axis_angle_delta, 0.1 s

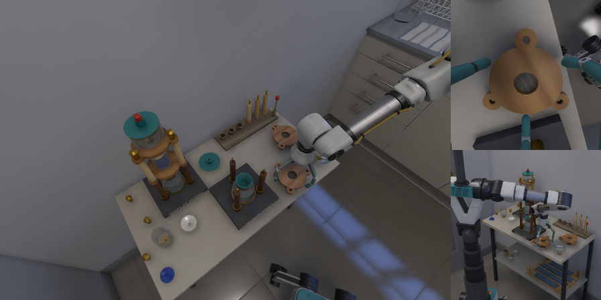R 339 -435 38, 0 0 -100, -16 99 0, 124, tips 0 -68 200, 59 34 200, -60 35 200. Base. Camera 395 33 835, 26 -50 -83, -92 -40 -4

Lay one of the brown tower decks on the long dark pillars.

position: 0.0 0.0 -0.8; rotation: -0.47 -0.82 0.32 0.1; gripper: 11.6; thumb: 0.0 0.5 0.0; index: -0.4 -0.3 0.0; middle: 0.4 -0.2 0.0
base: 0.0 0.0 0.0
